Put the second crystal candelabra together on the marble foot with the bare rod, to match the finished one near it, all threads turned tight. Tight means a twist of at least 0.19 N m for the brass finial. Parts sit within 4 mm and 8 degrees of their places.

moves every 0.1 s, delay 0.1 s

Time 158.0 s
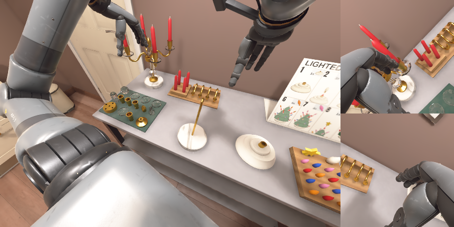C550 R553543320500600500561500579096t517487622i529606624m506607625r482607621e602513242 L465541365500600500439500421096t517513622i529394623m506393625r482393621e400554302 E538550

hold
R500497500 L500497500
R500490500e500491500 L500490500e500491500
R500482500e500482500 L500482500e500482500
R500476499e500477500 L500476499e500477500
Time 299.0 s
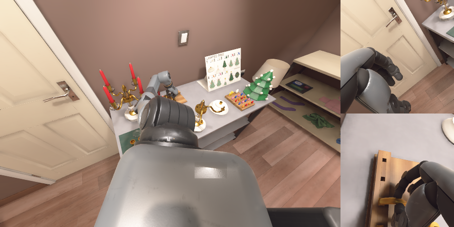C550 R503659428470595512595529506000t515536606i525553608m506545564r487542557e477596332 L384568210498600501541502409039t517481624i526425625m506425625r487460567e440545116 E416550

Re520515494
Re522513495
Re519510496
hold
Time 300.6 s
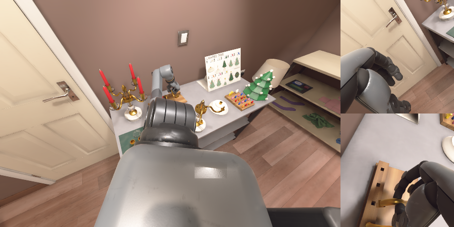C550 R506645425469595505592529527000t514536606i525553608m506545564r486543556e487605327 L384568210498600501541502409039t517481624i526425625m506425625r487460567e440545116 E416550

R513488488499482500500
R514488487499482500500
R514490486499482500500
R514489486500482500500
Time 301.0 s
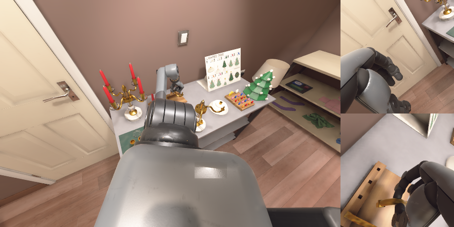C550 R511640419469595495581529551000t514536606i525553608m506545564r486543556e491609322 L384568210498600501541502409039t517481624i526425625m506425625r487460567e440545116 E416550

R515489485500482499500
R515489484499482499500
R516488484499482500500
R516489484500482500500
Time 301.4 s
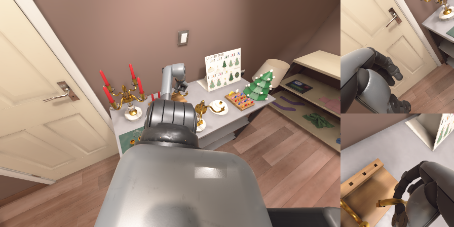C550 R518636412473595487565529570000t514536606i525553608m506545564r486543556e496612319 L384568210498600501541502409039t517481624i526425625m506425625r487460567e440545116 E416550

R516488484500482499500
R516488483499482499500
R515488483500482500500
R515488483500482500500
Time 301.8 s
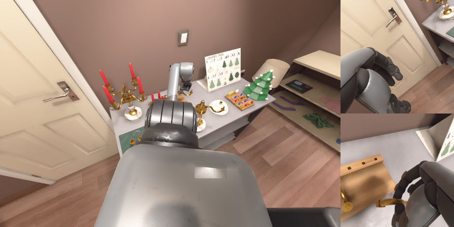C550 R525631405478596480543528586000t514536606i525553608m506545564r486543556e502615315 L384568210498600501541502409039t517481624i526425625m506425625r487460567e440545116 E416550

R516487483500482499500
R516487484500482499500t509519490i499482487
R515487484500482500500
R515487483499482500500
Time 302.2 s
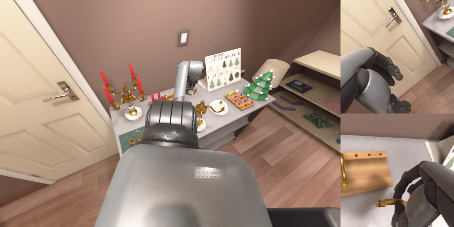C550 R532625397486596475519527594000t515536607i525553608m506545564r486543556e509615313 L384568210498600501541502409039t517481624i526425625m506425625r487460567e440545116 E416550

R515487483499482499500
R515487484500482499500
R515487484501482500500
R514487484500482500500
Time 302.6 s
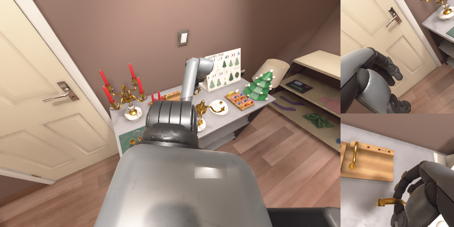C550 R538620390495596472492527596000t516536607i525553608m506545564r486543556e516615312 L384568210498600501541502409039t517481624i526425625m506425625r487460567e440545116 E416550

R513487485500482500500e521497497
R514487486500482499500e537495488
R514488486500482499500e545492482
R513489485500483500500e542490482
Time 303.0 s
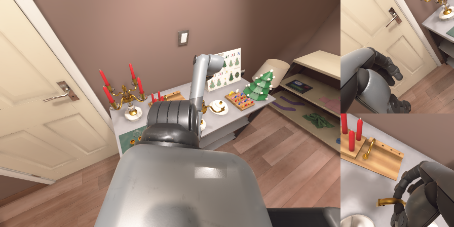C550 R545615384505596472467528590000t516536607i525553608m506545564r486543556e530613308 L384568210498600501541502409039t517481624i526425625m506425625r487460567e441545116 E416550

R511490485501483501500e535490484
R510491487501482501500e530489486
R509494489501482500500e525489489
R508497491501482500500e520490490
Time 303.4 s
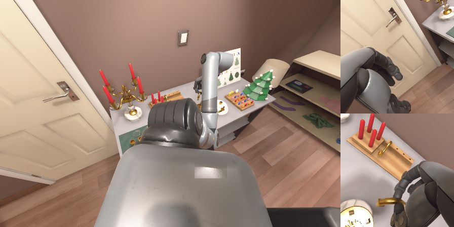C550 R549611378512596475443527578000t516536607i525553608m506545564r486543556e543608302 L384568210498600501541502409039t517481624i526425625m506425625r487460567e440545116 E416550

R506502493500483500500e519490489
R504505495500486500500e518490489
R502504497500492500500e511494493
hold
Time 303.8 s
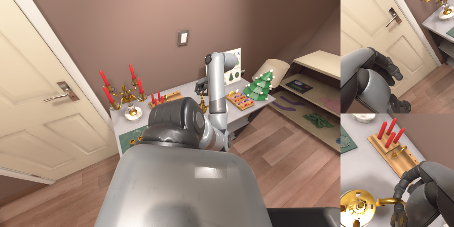C550 R551613376517596478429527565000t516536607i525553608m506545564r486543556e550604298 L384568210498600501541502409039t517481624i526425625m506425625r487460567e440545116 E416550

hold
hold
R500500499501499501500
R500501497503497502500e504499492
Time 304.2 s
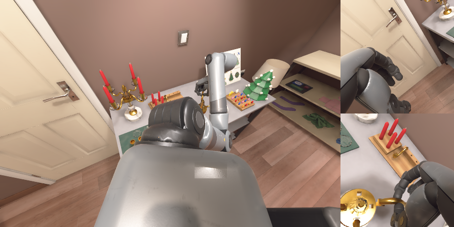C550 R551613376517596479428527564000t516536607i525553608m506545564r486543556e550604297 L384568210498600501541502409039t517481624i526425625m506425625r487460567e440545116 E416550

R500503495503497502500e506498487
R500503494503497502500e506498487
R500503496503497502500e505498488
R500504497502498502500e505498490
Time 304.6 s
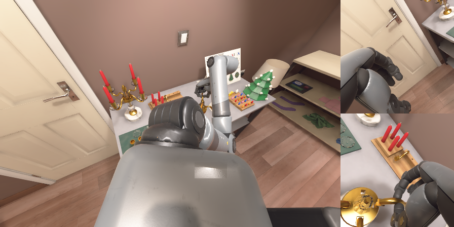C550 R551614374515598484424522562000t516536607i525553608m506545564r486543556e553604292 L384568210498600501541502409039t517481624i526425625m506425625r487460567e440545116 E416550

R500504498e505498492
R500504499e506497494
R500503500t509520489i499482486e506495495
R500502500e506495495
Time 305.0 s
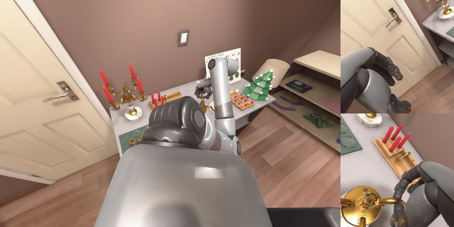C550 R551616374514598484424521561000t516536607i525553608m506545564r486543556e555602289 L384567210498600501541502409039t517481624i526425625m506425625r487460567e440545116 E416550

R500502500501500500500e506495495
R500504500e506495494
R500504500e504496495
R500505500
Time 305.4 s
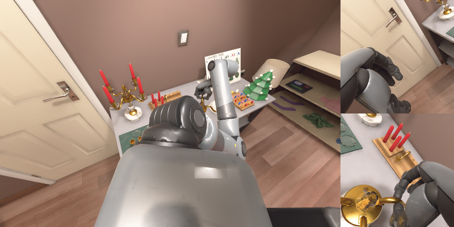C550 R551617374514598485424520561000t517536607i525554608m506545564r486543556e558600287 L384568210498600501541502409039t517481624i526425625m506425625r487460567e440545116 E416550

R500499500
hold
hold
hold
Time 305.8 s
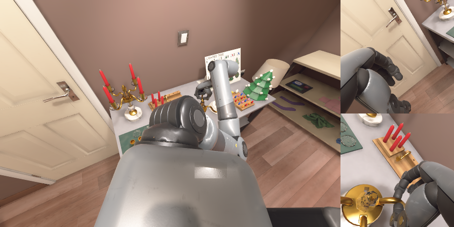C550 R551617374514598485424520561000t517535607i525554608m506545564r486543556e558600287 L384568210498600501541502409039t517481624i526425625m506425625r487460567e440545116 E416550

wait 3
R500501500
R500504500
R500505500
R500499500
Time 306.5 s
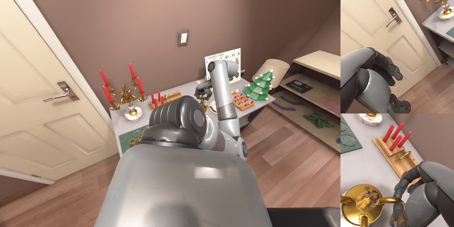C550 R551618374514598485424520561000t517535607i525553608m506545564r486543556e558600287 L384568210498600501541502409039t517481624i526425625m506425625r487460567e440545116 E416550

hold
hold
hold
hold
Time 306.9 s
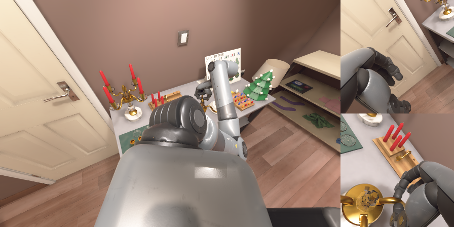C550 R551618374514598485424520561000t517535607i525554608m506545564r486543556e558600287 L384568210498600501541502409039t517481624i526425625m506425625r487460567e440545116 E416550

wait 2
R499501500
R499502500
R500503500
R500504500
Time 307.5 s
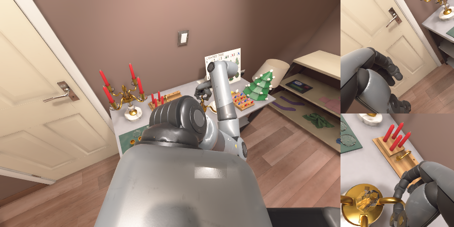C550 R551619374514598485424520561000t517535607i525553608m506545564r486543556e558600287 L384568210498600501541502409039t517481624i526425625m506425625r487460567e440545116 E416550

R500505500
R500505499
R499504499
R499504500
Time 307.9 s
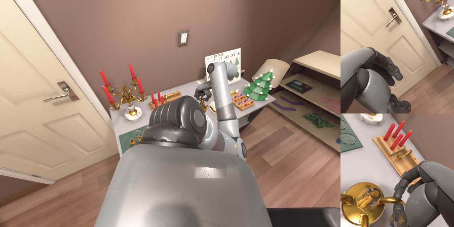C550 R551620374514598485423520561000t517535607i525553608m506545564r486543556e557601286 L384568210498600501541502409039t517481624i526425625m506425625r487460567e440545116 E416550

R500499500
hold
hold
hold
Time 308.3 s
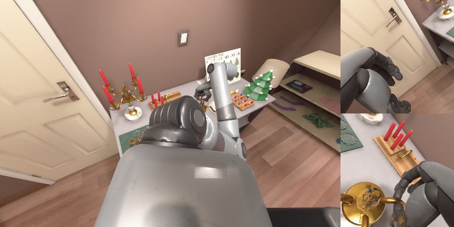C550 R551620374514598485423520561000t517535607i525553608m506545564r486543556e557601286 L384568210498600501541502409039t517481624i526425625m506425625r487460567e440545116 E416550

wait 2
R500499500500500500500t504511495i499489493
Rt501501500i500499500
Rt500499500i500501500
Rt500499500
Rt501499499i500501499
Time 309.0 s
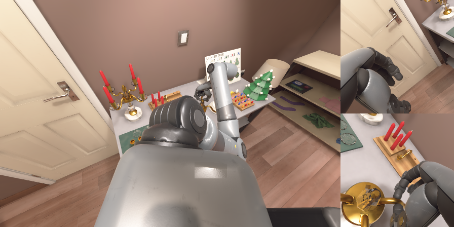C550 R551620374514598485423520561000t516533608i525555609m506545564r486543556e557600286 L384568210498600501541502409039t517481624i526425625m506425625r487460567e440545116 E416550

Rt501498499i500502499
Rt501496500i500503499
Ri500503499
Rt500498500i500503500m500500501r500500501
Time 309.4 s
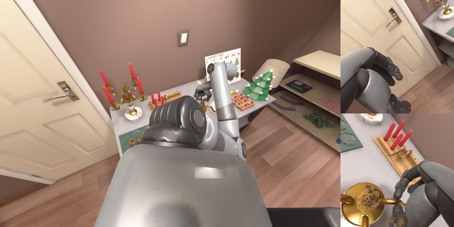C550 R551620374514598485423520561004t517530607i525558608m506545564r486543556e557600286 L384568210498600501541502409039t517481624i526425625m506425625r487460567e440545116 E416550

Rt500501500i500503501m500499505r500499505
Rm500498507r500499506
Rm500499507r500499505
R501500500500503500500m500500506r500499505
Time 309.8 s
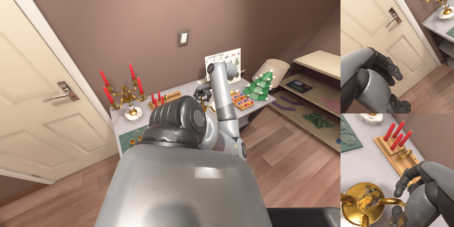C550 R551620374514598485423520561005t517530607i525561609m506543569r487542561e557600286 L384568210498600501541502409039t517481624i526425625m506425625r487460567e440545116 E416550

R504500499500510500500m500501504r500499505
R507500498500515500500m500501503
R508500497500517500500
R508500496500518500500
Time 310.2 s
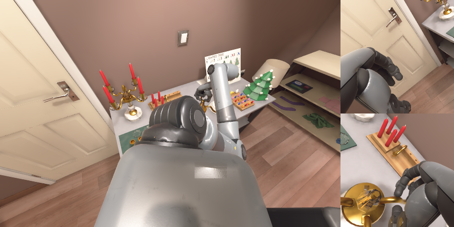C550 R553620373511598483434520573006t517531607i525561609m506544574r487540566e556602283 L384568210498600501541502409039t517481624i526425625m506425625r487460567e440545116 E416550

R508500496500518500500
R508500495500518500500
R507500495499518500500
R506500494500518500500
